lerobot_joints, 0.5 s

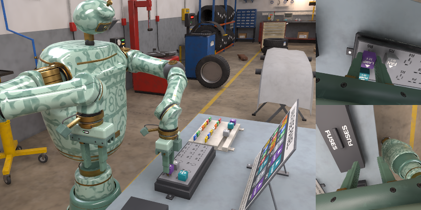R joints 111 84 -97 124 -124 117 -92, 355 -383 222, -1 0 -100, -100 -7 1, 40. L joints 94 -11 -107 66 121 -89 103, 447 -110 85, -1 0 -100, -1 100 0, 27. Torso joints 359. Base. Camera 819 -911 618, -43 84 -32, 90 45 -3
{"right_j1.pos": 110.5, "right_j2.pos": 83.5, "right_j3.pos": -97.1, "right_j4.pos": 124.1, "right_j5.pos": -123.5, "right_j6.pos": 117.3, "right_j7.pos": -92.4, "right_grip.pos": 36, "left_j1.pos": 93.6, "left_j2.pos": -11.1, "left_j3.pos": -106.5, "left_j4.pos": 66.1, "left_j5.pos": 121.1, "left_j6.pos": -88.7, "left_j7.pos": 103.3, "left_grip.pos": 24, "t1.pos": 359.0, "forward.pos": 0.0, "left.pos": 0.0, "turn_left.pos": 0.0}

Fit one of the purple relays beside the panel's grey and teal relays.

{"right_j1.pos": 110.5, "right_j2.pos": 83.4, "right_j3.pos": -97.2, "right_j4.pos": 123.9, "right_j5.pos": -123.5, "right_j6.pos": 117.3, "right_j7.pos": -92.4, "right_grip.pos": 36, "left_j1.pos": 91.8, "left_j2.pos": -11.5, "left_j3.pos": -107.2, "left_j4.pos": 64.9, "left_j5.pos": 119.4, "left_j6.pos": -87.5, "left_j7.pos": 102.4, "left_grip.pos": 0, "t1.pos": 358.9, "forward.pos": -0.1, "left.pos": 0.0, "turn_left.pos": 0.0}
